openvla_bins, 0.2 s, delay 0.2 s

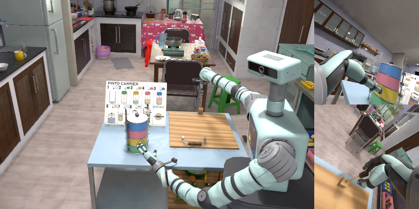R 324 -85 2058, -2 90 43, 20 -41 89, 29, tips 13 18 104, 20 60 105, 5 60 105. L -49 221 1479, -15 -43 89, 81 46 36, 81, tips 13 10 103, 18 -89 104, 3 -90 105. Base. Camera 988, 3 -90 -43

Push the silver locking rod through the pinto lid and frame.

128 128 128 128 128 128 62 128 132 128 128 124 128 128 124 128 128 128 128 128 128 128 255 128 128 128 128 128 128 128 128 128 128 128 128
